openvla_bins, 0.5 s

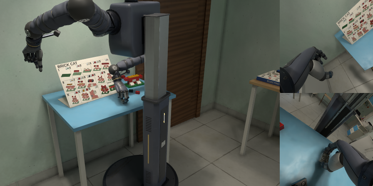R -110 50 1690, 1 92 39, 53 32 -78, 30, tips 15 24 125, 24 67 126, 6 69 125, -10 40 66, -21 39 59. L -496 -126 1208, 1 92 39, 58 31 -75, 31, tips 15 -15 124, 15 -78 125, 6 -43 74, -10 -40 66, -21 -40 59. Base. Camera 722, -1 -92 -39

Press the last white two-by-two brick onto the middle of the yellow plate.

129 98 127 128 128 128 35 129 136 126 127 125 127 128 126 127 128 128 126 128 128 126 128 128 128 128 128 128 82 128 128 128 128 128 128 128 128 128 128 128 128 128 128 128 128 128 128
